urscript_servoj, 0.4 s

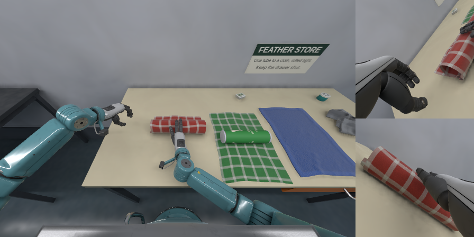R joints 18 7 -58 92 -52 -59 82, 487 5 807, 55 10 -83, 83 -7 55, 30, tips 56 104 74, 27 144 97, 4 153 102. L joints 27 51 -25 113 46 -52 12, 525 254 927, 24 -11 -97, -88 41 -26, 34, tips 15 -22 124, 21 -72 125, 4 -71 125. Torso joints 319. Base. Head 0 49. Camera 142 0 1372, 66 0 -75, 0 -100 0
servoj([0.3162, 0.1231, -1.0052, 1.6126, -0.9039, -1.0218, 1.4255]) # right
rq_move(177) # right
set_thumb([0.056, 0.104, 0.074]) # right
set_index([0.027, 0.144, 0.097]) # right
set_middle([0.004, 0.153, 0.102]) # right
servoj([0.4645, 0.8921, -0.4401, 1.9743, 0.8099, -0.9070, 0.2055]) # left
rq_move(164) # left
set_thumb([0.015, -0.022, 0.124]) # left
set_index([0.021, -0.072, 0.125]) # left
set_middle([0.004, -0.071, 0.125]) # left
set_torso([0.319])
set_base([0.000, 0.000, 0.0000])
set_head([0.0022, 0.8512])

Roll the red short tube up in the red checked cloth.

servoj([0.3183, 0.1197, -1.0043, 1.6009, -0.9059, -1.0165, 1.4315]) # right
rq_move(176) # right
set_thumb([0.055, 0.104, 0.074]) # right
set_index([0.027, 0.143, 0.097]) # right
set_thumb([0.015, -0.023, 0.124]) # left
